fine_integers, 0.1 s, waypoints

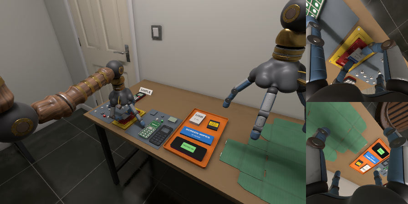R 623 -267 1045, 0 0 -100, 0 100 0, 195, tips 0 -110 179, 109 0 179, 0 109 179, -109 0 179. L 536 327 833, 6 2 -100, -100 -1 -6, 45, tips 0 33 163, 136 0 166, 0 -31 163, -135 0 166. Base. Camera 105 -255 1358, 64 55 -53, 63 -78 -5
62337,-26711,104479,-8,-31405,-16,19540,0,-10961,17892,10937,2,17900,1,10941,17898,-10937,2,17900,53634,32695,83349,-21942,21714,-390,4488,0,3313,16309,13559,3,16632,-11,-3135,16297,-13548,4,16638,0,0,0

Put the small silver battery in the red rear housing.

62350,-26720,104471,-9,-31416,-3,19540,0,-10955,17894,10935,2,17900,1,10935,17900,-10935,2,17900,53650,32319,82504,-22351,21293,-477,4231,0,3212,16238,14038,3,16218,-11,-2936,16195,-14039,4,16161,-19,28,0
